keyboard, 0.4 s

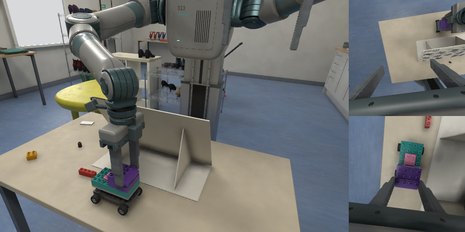R -120 391 454, 0 100 0, 39 0 92, 63. L 182 33 466, 0 100 0, -92 0 39, 128. Base. Camera 1249, 1 42 91, 100 -3 0

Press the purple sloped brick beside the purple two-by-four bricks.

R> f8 x17
